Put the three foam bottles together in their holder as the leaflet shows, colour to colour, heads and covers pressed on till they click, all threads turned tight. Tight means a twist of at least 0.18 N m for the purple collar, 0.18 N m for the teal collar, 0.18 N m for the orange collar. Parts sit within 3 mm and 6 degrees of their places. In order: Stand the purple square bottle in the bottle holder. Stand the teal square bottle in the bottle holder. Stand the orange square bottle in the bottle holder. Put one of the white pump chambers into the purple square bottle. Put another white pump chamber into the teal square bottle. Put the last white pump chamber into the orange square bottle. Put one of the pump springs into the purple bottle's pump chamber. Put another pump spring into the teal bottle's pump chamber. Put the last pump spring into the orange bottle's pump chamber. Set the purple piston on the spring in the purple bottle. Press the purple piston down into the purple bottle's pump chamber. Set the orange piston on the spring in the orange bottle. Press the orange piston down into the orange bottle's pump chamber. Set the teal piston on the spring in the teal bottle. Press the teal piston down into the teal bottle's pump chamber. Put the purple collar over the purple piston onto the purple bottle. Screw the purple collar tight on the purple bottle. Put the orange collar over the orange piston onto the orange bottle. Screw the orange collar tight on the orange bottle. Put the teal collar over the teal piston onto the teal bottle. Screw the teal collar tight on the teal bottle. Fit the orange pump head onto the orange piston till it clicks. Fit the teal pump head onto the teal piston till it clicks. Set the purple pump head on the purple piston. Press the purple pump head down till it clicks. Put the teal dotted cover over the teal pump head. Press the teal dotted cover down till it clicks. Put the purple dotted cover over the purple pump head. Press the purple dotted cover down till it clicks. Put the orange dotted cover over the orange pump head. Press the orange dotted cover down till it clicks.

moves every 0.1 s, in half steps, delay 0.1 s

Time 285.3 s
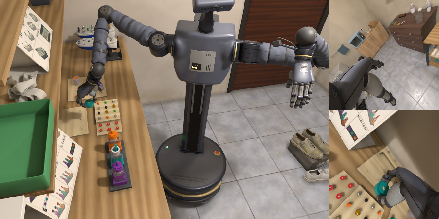C543 R399760543506598520410514458039t515518624i524572625m506573625r490542556l478542551e424666612 L624679466500600500515500599096t515512623i521394624m504394625r487393622l472396602e682677528

R538448432501464498500
R540444439500464500500
R540442445497464500500
R539442449497464500500
R539446452497464500500
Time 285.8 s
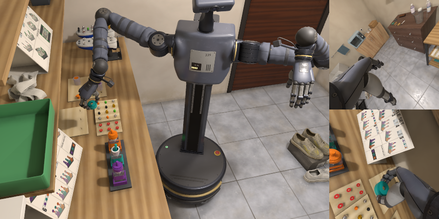C543 R409746525498598522430514430039t515518624i524572625m506573625r490542556l478542551e422667608 L624679466500600500515500599096t515512623i521394624m504394625r487393622l472396602e682677528

R538450457496464499500
R538458457494464498500e492516494
R536466457494464498500
R533476457495464496500
R534484456495464496500
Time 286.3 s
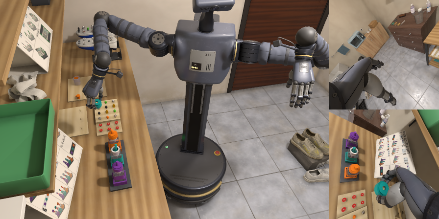C543 R419733512492598516458511410039t515518624i524572625m506573625r490542556l478542551e419671606 L624678466500600500515500599096t515512623i521394624m504394625r487393622l472396602e682677528

R531490453495464496500
R529498452495464496500
R529506452495464496500
R528510450495464496500
R526514449495464496500
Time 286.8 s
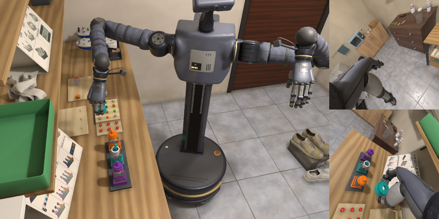C543 R428731499491599509492509401039t515518624i524572625m506573625r490542556l478542551e415676597 L624679466500600500515500599096t515512623i521394624m504394625r487393622l472396602e682677528

R526518446497464495500
R525520448497464495500
R525524448497464495500
R523528447497464495500
R525530445497464495500
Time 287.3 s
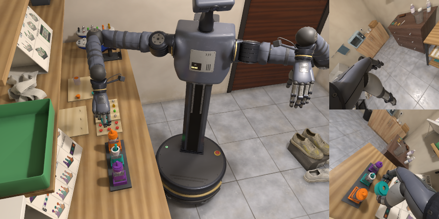C543 R435736484493600503527505404039t515518624i524572625m506573625r490542556l478542551e412685583 L624679466500600500515500599096t515512623i521394624m504394625r487393622l472396602e682677528

R525532445498464496500
R523534444499464494500
R523538444499464494500
R522540445498466496500
R517538457498474496500
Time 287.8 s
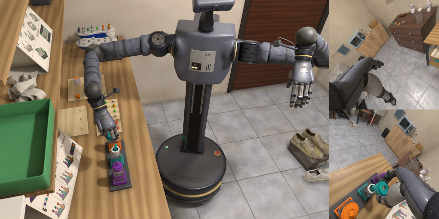C543 R442746469498600501558502419039t515518624i524572625m506573625r490542556l478542551e413697564 L624679466500600500515500599096t515512623i521394624m504394625r487393622l472396602e682677528

R512530473500484497500
R505516488500492500500
hold
hold
hold
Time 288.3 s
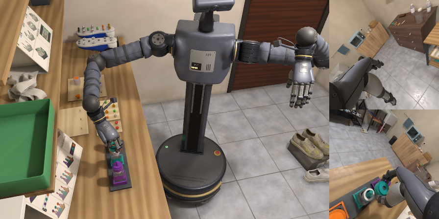C543 R444752462500600500570500428039t515518624i524572625m506573625r490542556l478542551e415703555 L624679466500600500515500599096t515512623i521394624m504394625r487393622l472396602e682677528

R502502520
R505504535
R502506535
R501512527
R501524514
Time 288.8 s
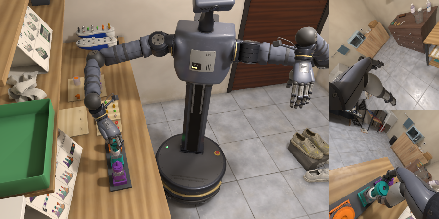C543 R445753467500600500569500428039t515518624i524572625m506573625r490542556l478542551e414701560 L624679466500600500515500599096t515512623i521394624m504394625r487393622l472396602e682677528

R500532503
R500530497
R500522500e500498497
hold
R500500500
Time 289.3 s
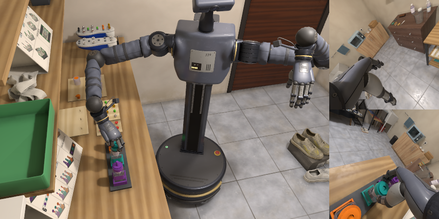C543 R445760469500600501569501428039t515518624i524572625m506573625r490542556l478542551e414702561 L624679466500600500515500599096t515512623i521394624m504394625r487393622l472396602e682677528

R500500500
hold
R500500500499500502500
R500502500494500508500
R500506500489500514500
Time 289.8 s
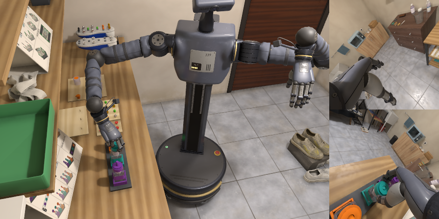C543 R445760469499600499569500428039t515518624i524572625m506573625r490542556l478542551e414701562 L624679466500600500515500599096t515512623i521394624m504394625r487393622l472396602e682677528

R500508500489500514500
R500510500492500509500
R497510497499506502500
R495508496506512492500
R494506495510520485500
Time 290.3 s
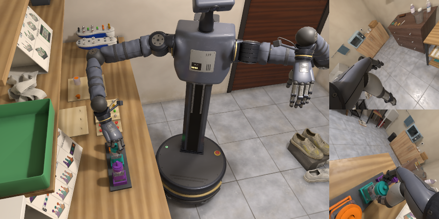C543 R444763468491599494567501426039t515518624i524572625m506573625r490542556l478542551e413701564 L624679466500600500515500599096t515512623i521394624m504394625r487393622l472396602e682677528

R495506496510526485500
R497508497506532489500
R498510499503534497500
R499510502500530500500
R499510502500524500500
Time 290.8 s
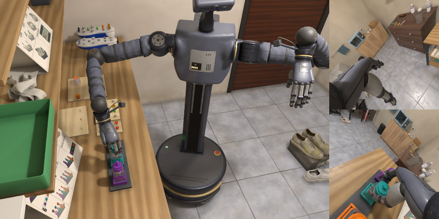C543 R444764468499600500545500411039t515518624i524572625m506573625r490542556l478542551e413701564 L624678466500600500515500599096t515512623i521394624m504394625r487393622l472396602e682677528

R500504500500514500500
hold
hold
hold
R500502500501524498500t504534490i497483495m499483493r500501500
R500504500501548498500t505541486i497479494m499479492
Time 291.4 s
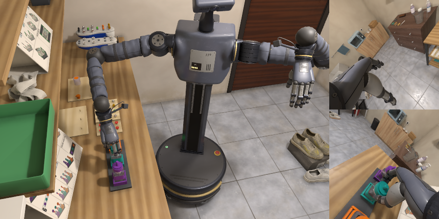C543 R444764468500600500537500407039t515518624i524572625m506573625r490542556l478542551e413701565 L624679466500600500515500599096t515512623i521394624m504394625r487393622l472396602e682677528

R502504501502564501500t505543484i497478493m499478491e503516503
R502502501502574501500m500479492e508534494
R500502500500582500500
R499502502500586500500
R500502500502578501500
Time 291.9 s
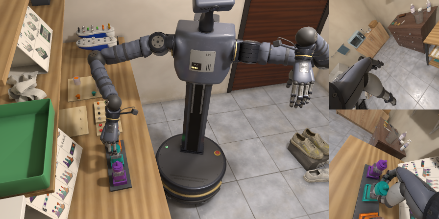C543 R444764468501600500477500403038t515519624i524571625m506572625r490543556l478542551e414706564 L624679466500600500515500599096t515512623i521394624m504394625r487393622l472396602e682677528

R500502500502564501500
R502502501502540501500
R502502501502516501500
hold
R502502501500500500500
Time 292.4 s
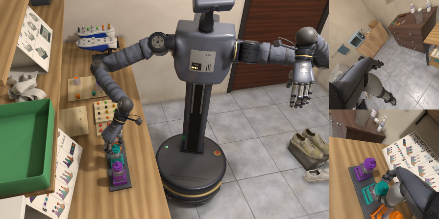C543 R444765468500600500435500424038t515519624i524571625m506572625r490543556l478542551e418713557 L624679466500600500515500599096t515512623i521394624m504394625r487393622l472396602e682677528

hold
hold
Rt504535489i497482495m499482494
R500504500500496500500t501514498i499493499m500493499
R500504500500472500500t500499500i500501500m500501500
R500504503503444500500t500498500i500502500m501502500
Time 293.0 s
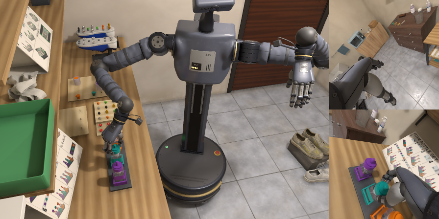C543 R444765468500600500438500422039t515518625i524572625m506573625r490543556l478542551e418713557 L624679466500600500515500599096t515512623i521394624m504394625r487393622l472396602e682677528

R500506503503422500500t500498500i500503500m500503500
R499504502500408500500t500497500i500503500m500503500e482452537
R498498499498412499500t500493500i500508500m500508500r500499504l500499501
R498496499498422499500t500495500i500507500l501498505
R498498499498426499500t500498500i499504500m500503500r500497504l500499504
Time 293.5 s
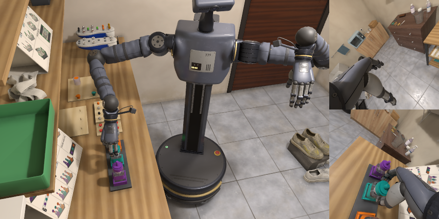C543 R444765468500600501507501400053t515512625i524579625m506580625r490542558l478541552e414704565 L624678466500600500515500599096t515512623i521394624m504394625r487393622l472396602e682677528

R497496497498428499500t500501500r500499505l500499503
R498498499498428499500t500502500r500499505l500500502
R500500500498424499500
R500500500500414500500l501500502
R501498498500406500500r500500501
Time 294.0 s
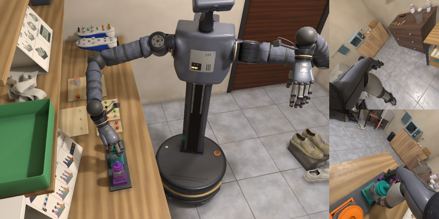C543 R443765468500600500570501429054t515512625i523581625m506581625r490540565l478540556e414705562 L624678466500600500515500599096t515512623i521394624m504394625r487393622l472396602e682677528

R503500500500402500500r500500501l500500502
R501500498500404500500l500500502e533516416
R500500500500416500500
R500498500500440500500
R500500500502470501500
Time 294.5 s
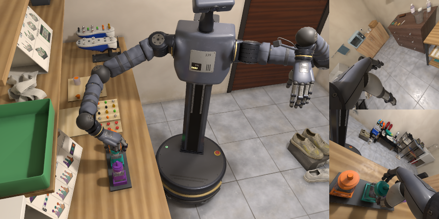C543 R444765468501600500600499505054t515512625i523581625m506581625r490540566l478539559e422711542 L624679466500600500515500599096t515512623i521394624m504394625r487393622l472396602e682677528

R499500502
hold
hold
R500500500500500500500t500505500i500495500m500495500
hold
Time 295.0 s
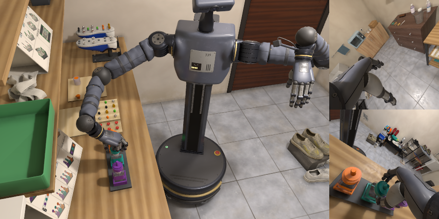C543 R444765468500600500599500513053t515513625i523581625m506581625r490540566l478539559e424711538 L624678466500600500515500599096t515512623i521394624m504394625r487393622l472396602e682677528

Ri500495500m500495500
Rt500504500i500495500m500495500
Rt500504500i500495500m500495500
Rt500499500i501500500m500495500
Rt501512498i500495499m500496499
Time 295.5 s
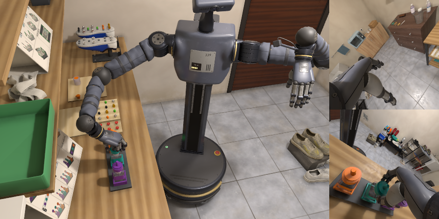C543 R444765468500600500599500513042t515517625i524574626m506574625r490540566l478539559e424711538 L624679466500600500515500599096t515512623i521394624m504394625r487393622l472396602e682677528

Rt502529493i499487497m500489496r500500497l501500498
Rt504543485i498480495m499482493
Ri497479494m499481492r500500497l501500497
R500500500500510500500t504542484i497477494m500479492r500500497
R500500500500536500500t504541484r500500497l500500498
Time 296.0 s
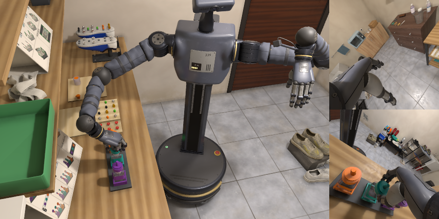C543 R444765468500600500599500512038t515520624i524574625m505573625r490540563l479540557e424711538 L624679466500600500515500599096t515512623i521394624m504394625r487393622l472396602e682677528

R500500500500564500500m500479492r500500497l500500498
R499500502500584500500r500500497l500500498
R499500502500594500500e466474586
R500500500499598502500r500501497l500501498
R502500501497594500500
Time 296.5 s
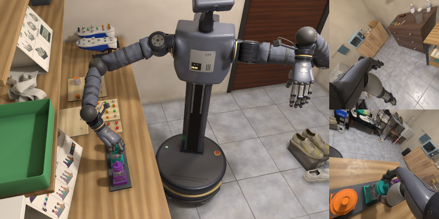C543 R443765468500600501588501453038t515520624i525573625m506573625r491540559l479540554e417709554 L624678466500600500515500599096t515512623i521394624m504394625r487393622l472396602e682677528

R502500501498582499500
R500500500498572499500r499501499l500501499
R500500500500570500500
R502500501500570500500
R501500498500570500500t505541484r500502499l500501499e504524508
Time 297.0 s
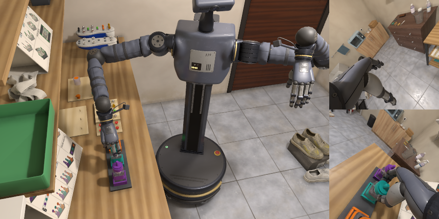C543 R444765468500600500525500403038t515520624i525573625m506573625r490541557l478541552e413702566 L624679466500600500515500599096t515512623i521394624m504394625r487393622l472396602e682677528

R501500498500576500500e513550497
R500500500500588500500
R497500500500592500500
R498500499502582501500
R500500500502560501500
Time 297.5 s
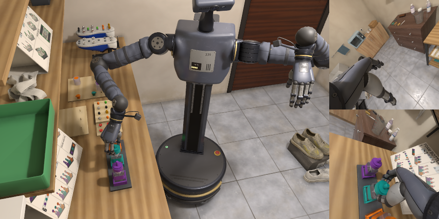C543 R444765468500600499451500413038t515520624i525573625m506573625r490543556l478542551e417713563 L624679466500600500515500599096t515512623i521394624m504394625r487393622l472396602e682677528

R500500500502530501500
hold
hold
hold
hold
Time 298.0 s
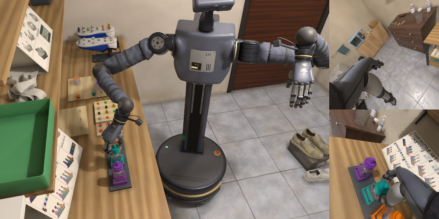C543 R444765468500600500435500424038t515520624i525573625m506573625r490543556l478542551e420718558 L624678466500600500515500599096t515512623i521394624m504394625r487393622l472396602e682677528

Rt502524494i498487497m500488496
R502502501500496500500t500502500i500499500m500499500
R500502500500472500500t500499500i500501500m500501500
R499502502501444498500t500498500i500503500m500503500
R500502503501424498500t500498499i500504500m500504500
R500500500500412500500t500493499i500507500m500507500r500499502l500499501
